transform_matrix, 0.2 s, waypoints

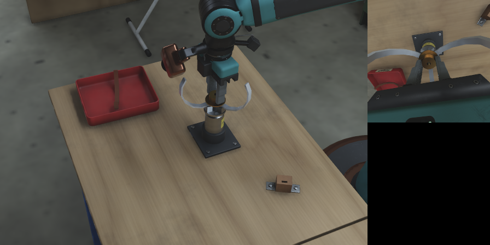R 593 -91 154, 0 0 -100, -22 97 0, 31. Camera 906 810 988, -18 -69 -70, -97 25 0
matrix: -0.975 -0.223 -0.002 0.593 -0.223 0.975 -0.001 -0.091 0.003 -0.001 -1.000 0.154; gripper: 0.031

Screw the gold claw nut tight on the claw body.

matrix: -0.877 0.481 -0.004 0.593 0.481 0.877 0.001 -0.091 0.004 -0.001 -1.000 0.154; gripper: 0.000
